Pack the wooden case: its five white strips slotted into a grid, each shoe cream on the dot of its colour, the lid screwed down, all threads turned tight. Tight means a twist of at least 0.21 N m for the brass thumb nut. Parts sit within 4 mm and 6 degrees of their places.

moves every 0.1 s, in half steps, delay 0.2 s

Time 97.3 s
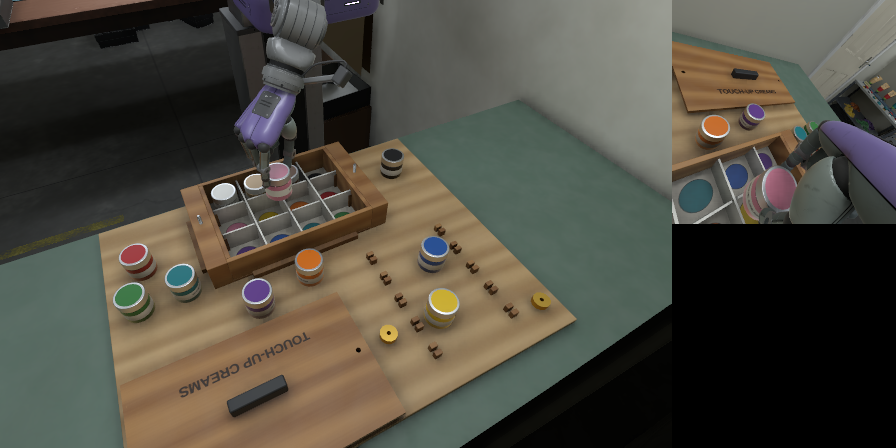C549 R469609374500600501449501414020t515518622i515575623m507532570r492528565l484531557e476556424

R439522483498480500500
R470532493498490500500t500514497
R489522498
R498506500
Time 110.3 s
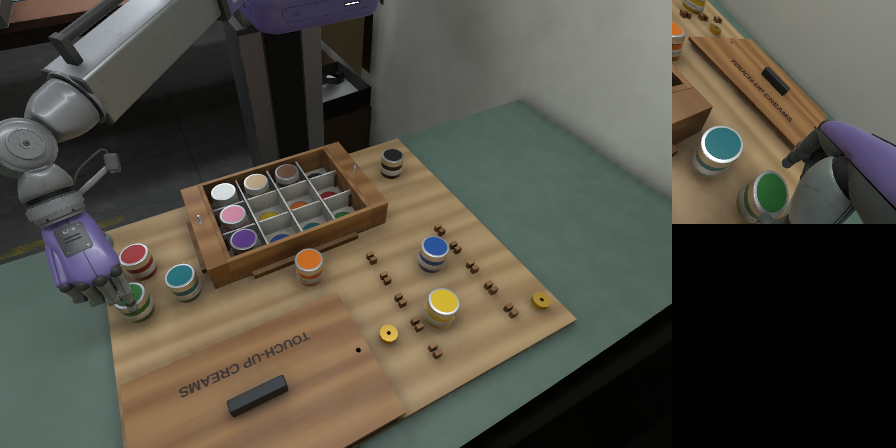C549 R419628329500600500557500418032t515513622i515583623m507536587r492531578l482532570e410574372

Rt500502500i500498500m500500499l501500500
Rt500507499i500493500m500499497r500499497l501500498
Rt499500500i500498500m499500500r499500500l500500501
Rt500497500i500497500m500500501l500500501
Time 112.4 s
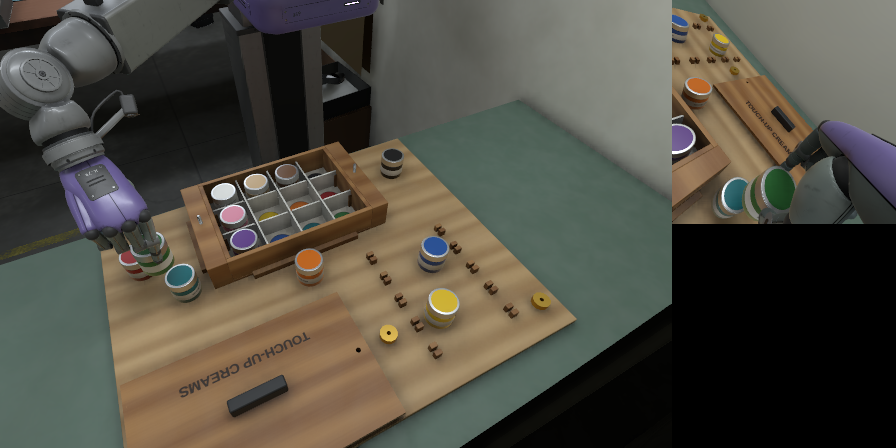C549 R438608339500600500567500426021t515518622i516575623m507532572r492528566l484531557e427556382

R597500556502480498500
R597500556502480498500r499500498
R597500556500478500500
R597500556500478500500
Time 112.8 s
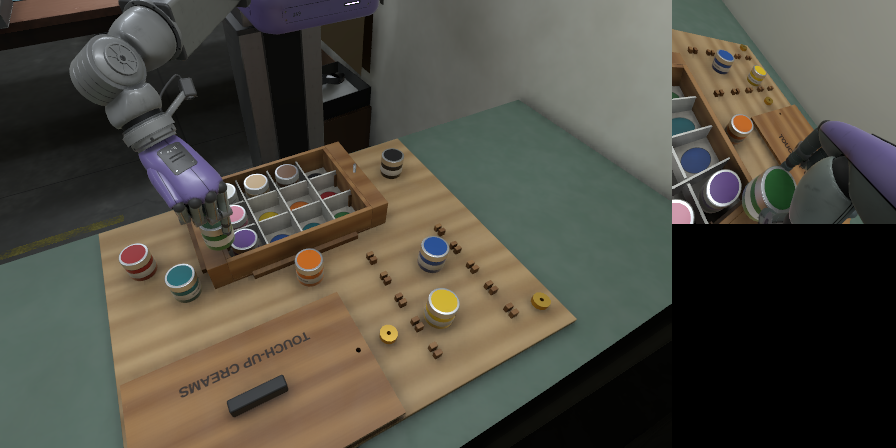C549 R459609351500600500578500437021t515518622i516575623m507533570r492529565l484531557e443557391

R597498556502480498500
R595498556502480498500
R595500556500478500500
R595502554500480500500
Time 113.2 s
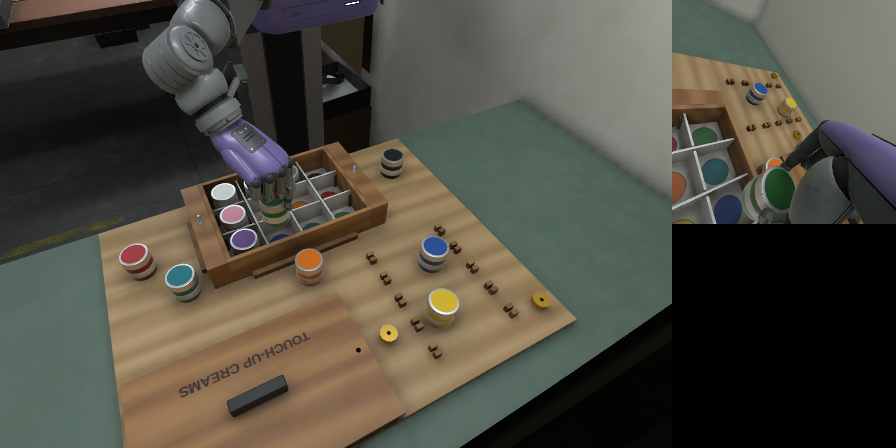C549 R480609363500600500587500450021t515518622i516575623m507533570r492528565l484531556e460557399

R592504553502480498500
R575514542502484498500
R543530525500490498500
R517528511
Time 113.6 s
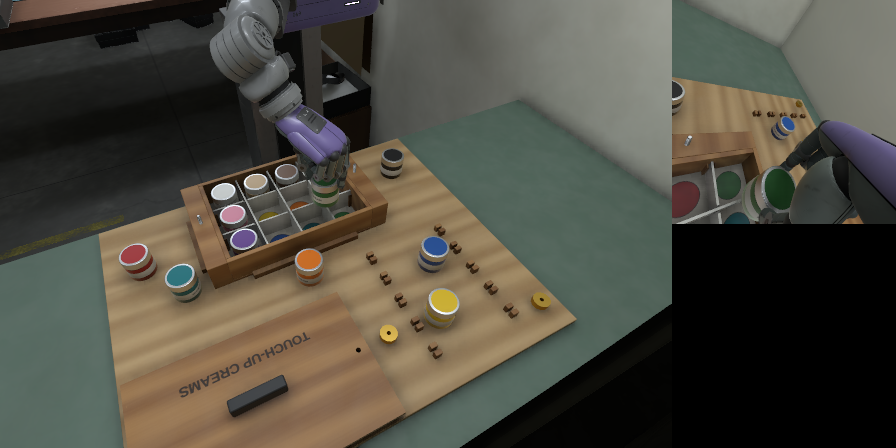C549 R500610374499600500593500464021t515518622i516575623m507533570r492528565l483531556e475558406

R503512503
hold
hold
R498522500
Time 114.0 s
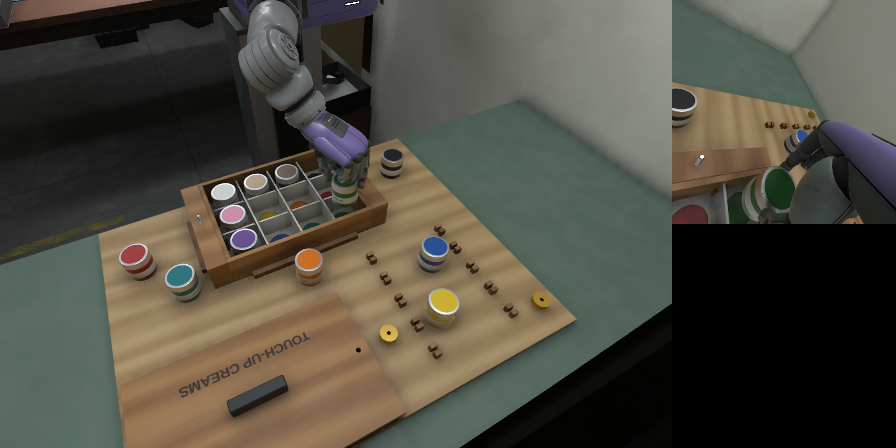C549 R504615376500600499594500467021t515518622i516575623m507533570r492528565l483531556e476561407

R498544500
R496554501
R497554503
R498540502
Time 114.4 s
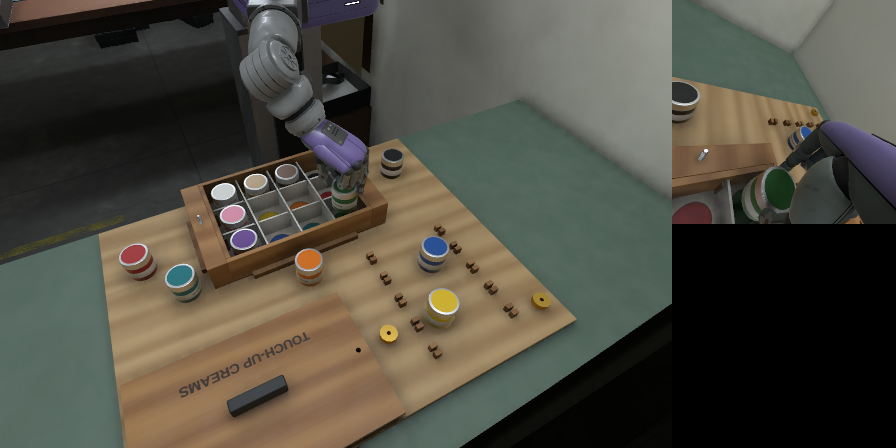C549 R504621376500600500594500467021t515518622i516575623m507533570r492528565l483531556e476568407

R500520500t500509499i500491499
R500508500t500503500i500497500r500500499l500500501
Rt500499500i500501500r500500501l500500501
R500500502r499500500l501500500
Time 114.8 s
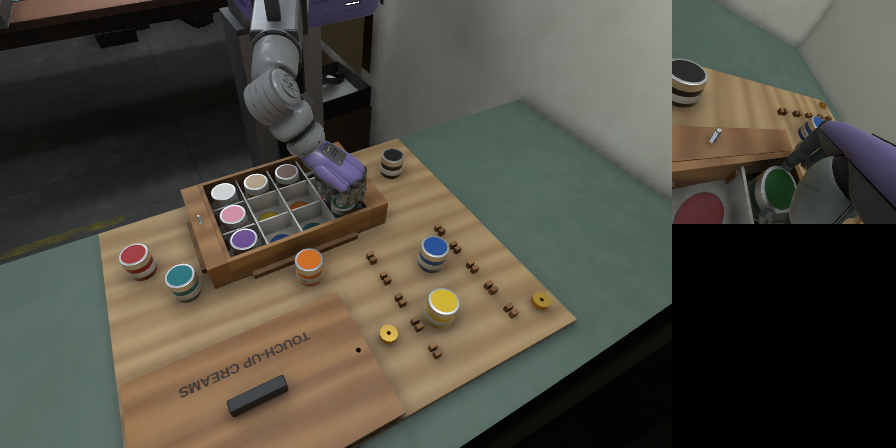C549 R504629376500600500594500467021t515517622i515575623m507533570r492528565l483531556e476573407

Rt500499500r500500499l501500500
Rt500499500i500501500r500500499
Rt500497500i500503500
Rt500495500i500507500m500500505r500500503l500499503
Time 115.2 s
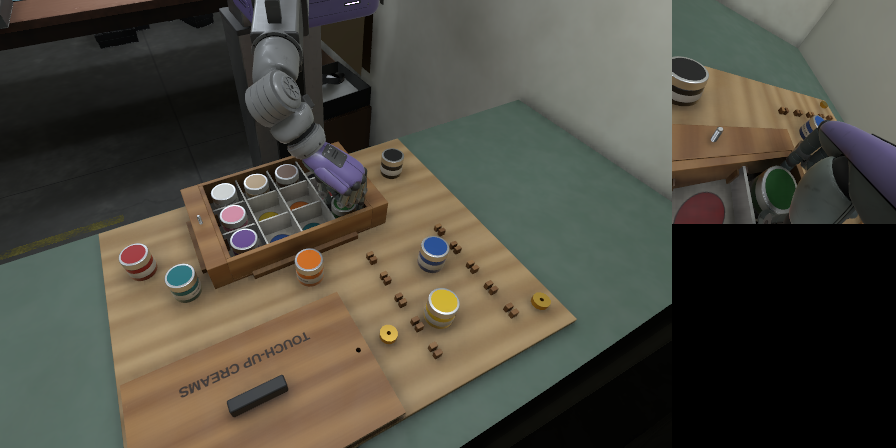C549 R504629376500600499594500467024t515516622i515577623m507533570r492528565l483531556e476573407

R498494500i500505500m500501510r500500505l499500508
R500476500t500496500i500503500m500502511r499502508l499500507
R503456495t500495500i500504500m500502508r499502506l499502509
R517442478t500499500m500502507
R533440456t500501500r500501503l500501506
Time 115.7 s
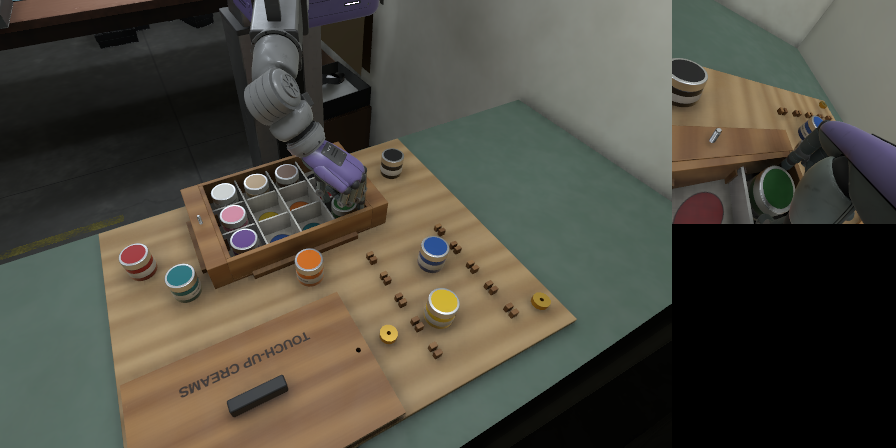C549 R504626376500600499594500467031t515511622i516581623m507534580r492529572l482531563e476569406

R548460434i499500500r500501503
R556486422i500499500m500501502l500501502
R561498416500500500500t500501500i500499500l500501502
R562502414
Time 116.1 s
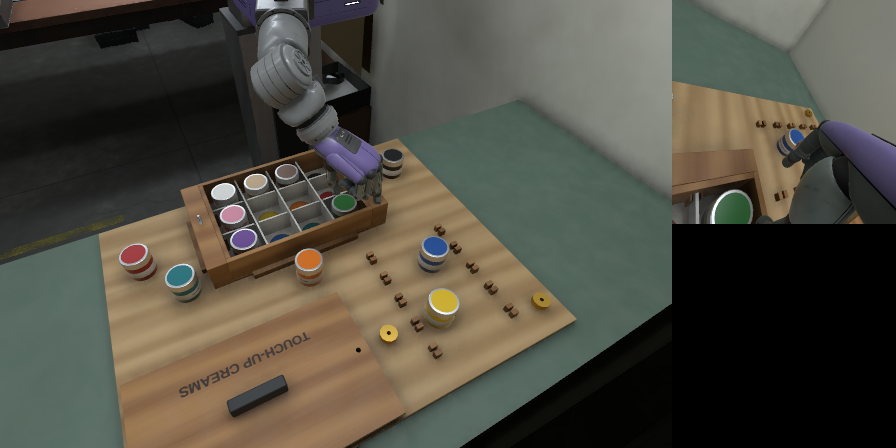C549 R512616365500600500594500467033t515511622i515584623m507535585r491531577l482532569e484563393

R561502416
R561502416
R561500416
R561502416
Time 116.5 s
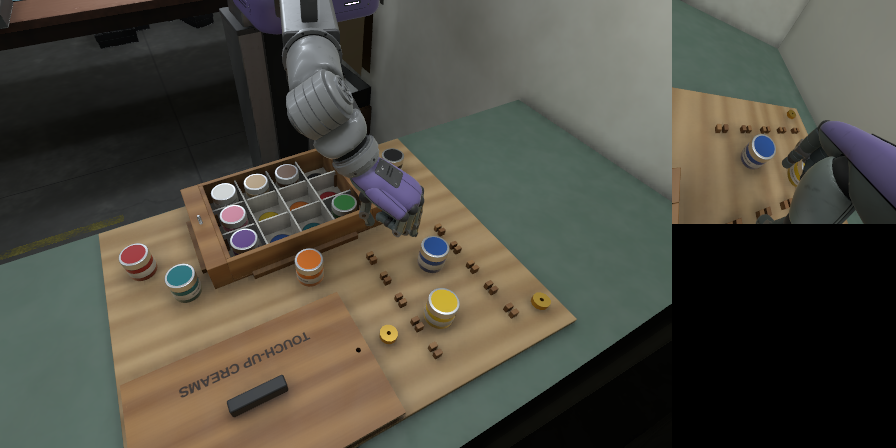C549 R525617346499600500594501467033t515512622i515583623m507536586r491531578l482532570e496563374

R556512422
R550522431500500498500
R531532456
R511536483
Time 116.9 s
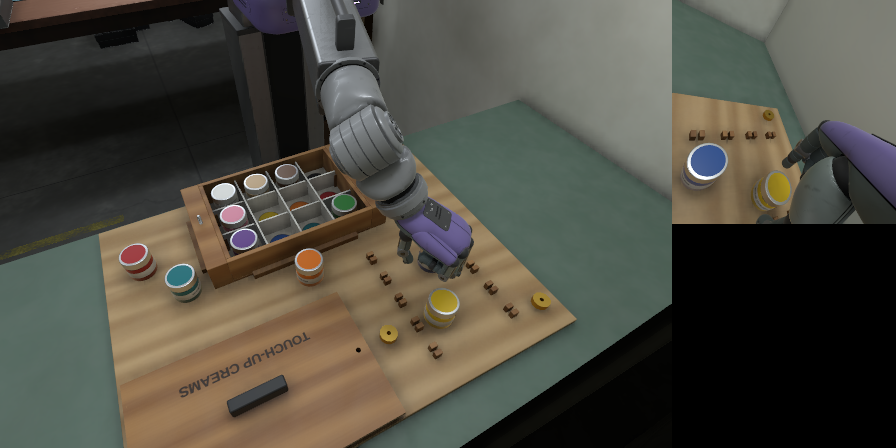C549 R538619328499600501594501467033t515512622i515583623m507536587r491531578l482532570e507566357

R500524500
R498506502
hold
hold
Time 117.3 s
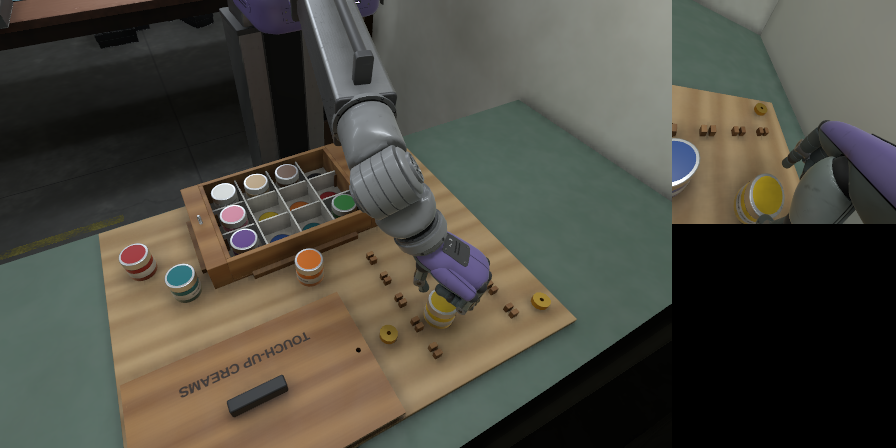C549 R541625324500600501594500467033t515512622i515583623m507536587r491531578l482532570e508571354

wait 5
R498510500
R496524501i500497500
R498528500t500504500i500496500
R498524502t500503500i500499500
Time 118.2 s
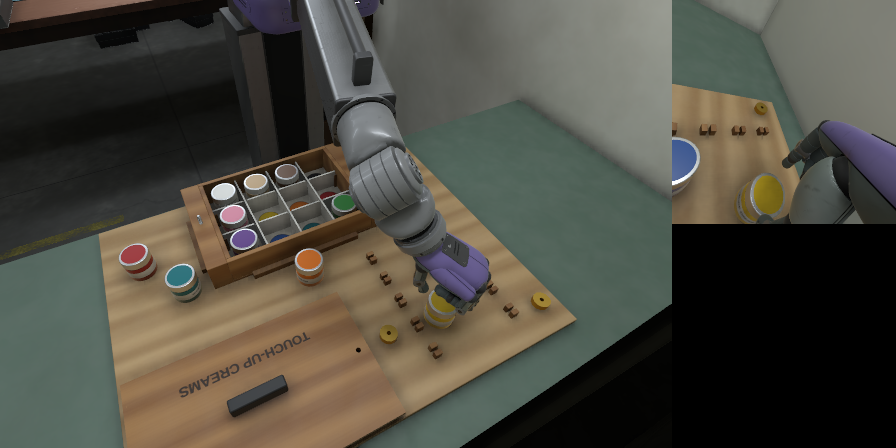C549 R541627324500600500594500467033t515512622i515583623m507536587r491531578l482532570e508573354

R498512502t500505500i500495500m500500499r500500499l501500500
Rt500499500i500499500m499500500r500501500l501500501
Rt500499500r500501500
Rt500503500i500495500m500500499r500500499l501500500
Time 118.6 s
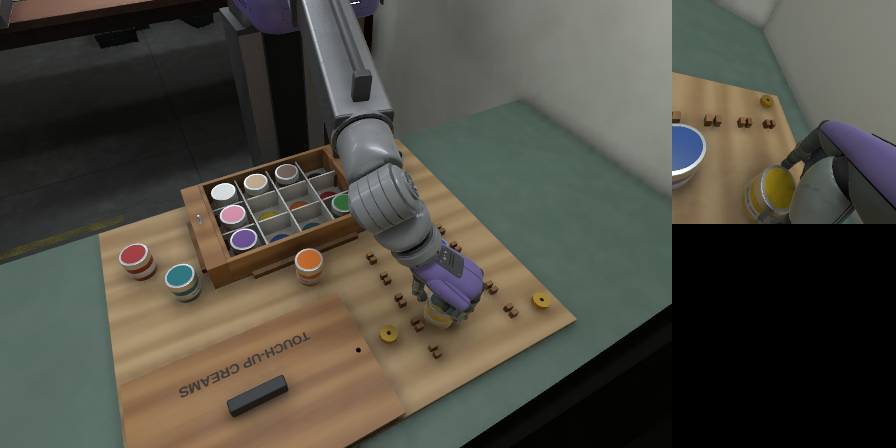C549 R541631324500600500594500467026t515516622i515578623m507536586r491531578l482532570e508576354

Rt499500500i500498500m500500501r500499499l500500501
Rt500503500i500496500
R498498502t500504500i500501500l500500501
Rt500504500
Rt500501500i500496500m500500499l501501500
Rt500505499i500489499m500499497r500499497l501500498
Rt501509498i501485498m500498496r500499496l502499496
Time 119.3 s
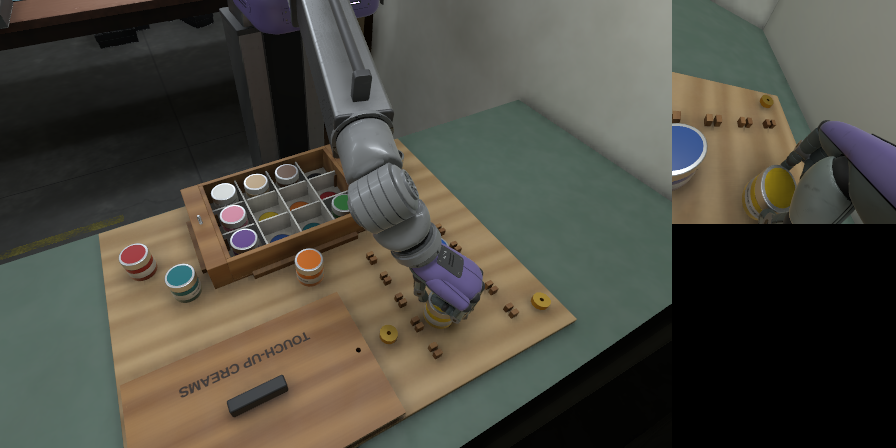C549 R541631324500600500594500467024t515518622i515577623m506536587r491531578l482532570e508576354

Rt501511498m500498496r500499496
R498494502t501513497i501487498m500498496r500499496l502499496
R498482500i501488499m501498496r500499496l502499496
R498462500m501499496r500499496l501499496
R498438502m500499496r500499496l501499496
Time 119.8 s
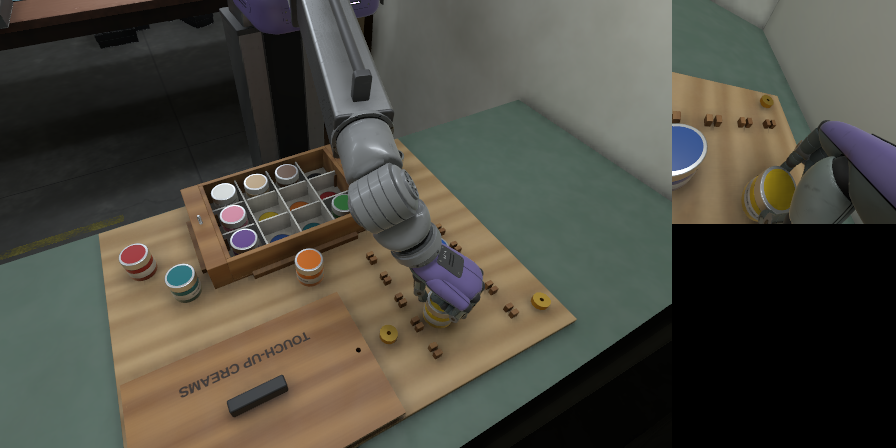C549 R541631324500600500594500467022t515517622i515574623m506534582r492530574l483531565e508575354

R497414505m500499496r500499496
R483410514m500499496r500499496l501500498
R456428531m500499496r500499496l500501498
R431456549
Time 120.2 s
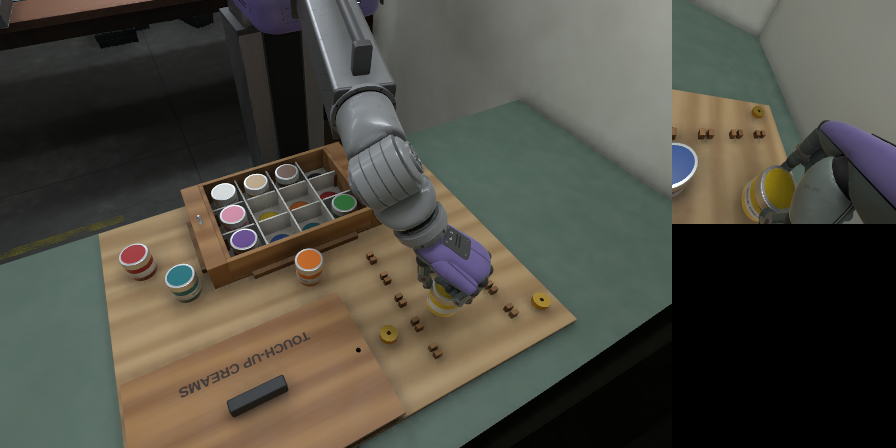C549 R540616325500600500594500467021t515518622i515575623m507532577r492529570l484529561e507561356

R419480558t500512498i502486498m500500497r500500496l500501499
R415496560
R413500561m500501498r500500497l500501499
R412500563
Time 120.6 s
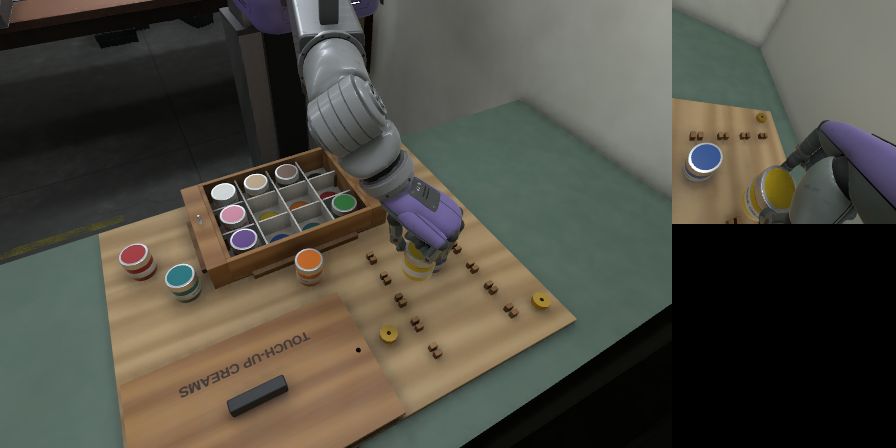C549 R525608335500600500594500467020t515518622i515574623m507532573r492528566l483530558e493556368

R411500561i501488499m500501498r500500497
R413500561
R415498560
R415498560
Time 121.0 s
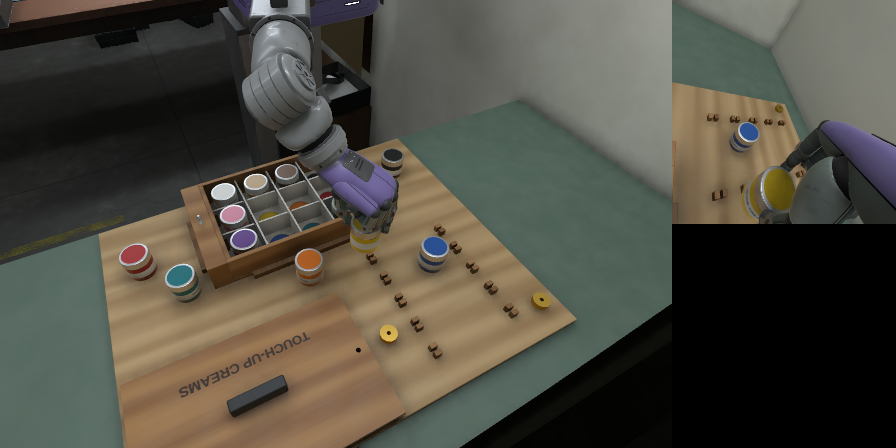C549 R507609349501600500594499467021t514517622i515574623m507533571r492528564l483531557e476557381

R414500563500500502500
R412500563
R413500561
R415502558
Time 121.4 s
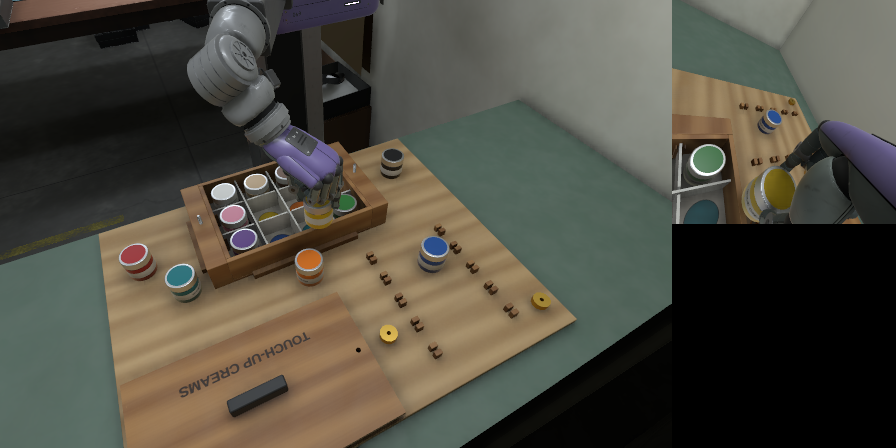C549 R488609362500600500594499467021t514517622i515574623m507533570r492528564l483531557e461557395

R419506558
R437516545
R463530525
R486528509
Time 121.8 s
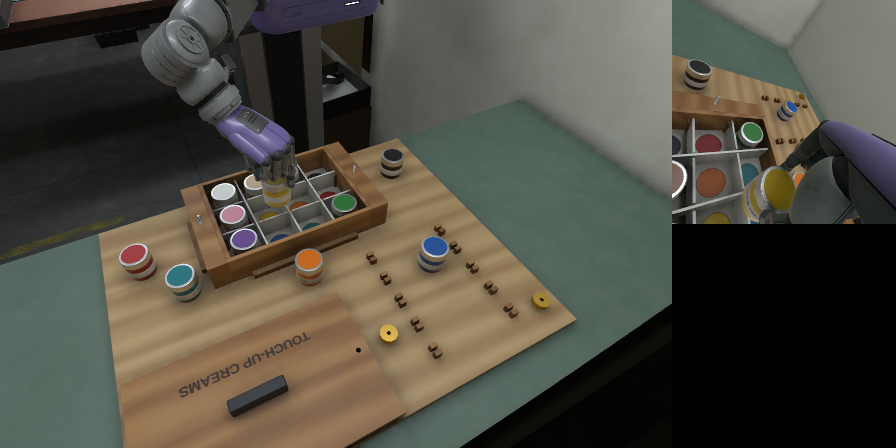C549 R471610375500600499594499466021t514517622i515574623m507533570r492528564l483531557e448558406

R497512503
hold
hold
R500498500t502513498i501487498r500501499
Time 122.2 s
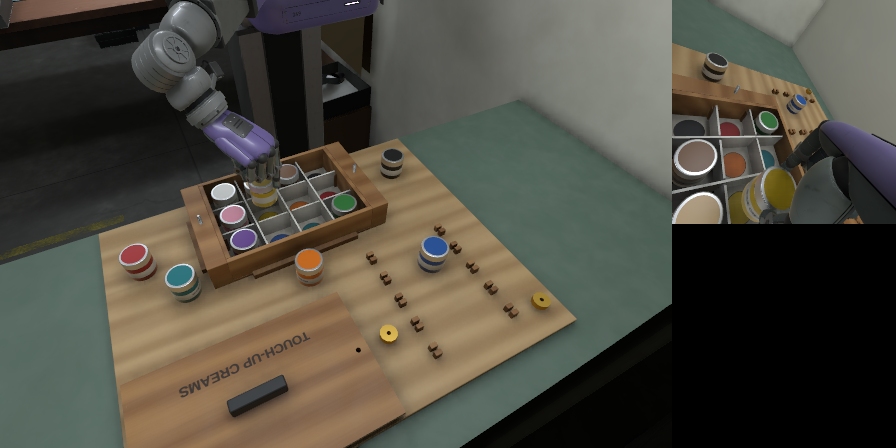C549 R467615377500600500594500467021t514517622i515574623m507533570r492528564l483531557e446561407

hold
R500500500
hold
hold
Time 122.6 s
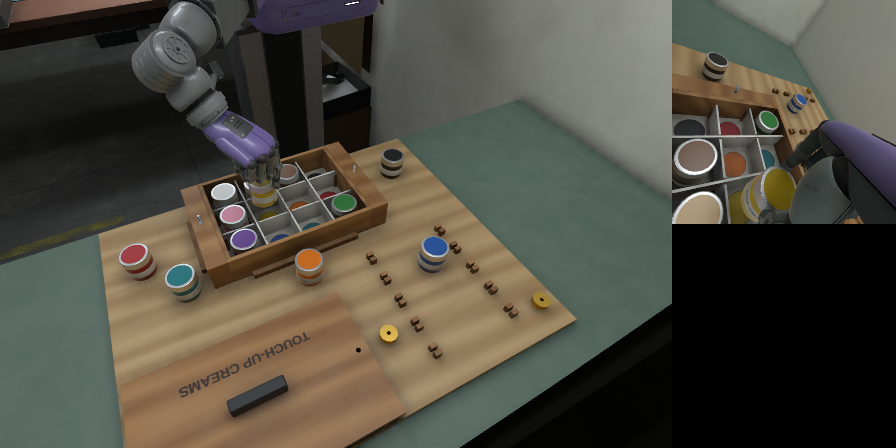C549 R467615377500600500594500467021t515517622i515574623m507533570r492529564l483531557e446561406

hold
R502520500
R502544500
R502556502
R500554502
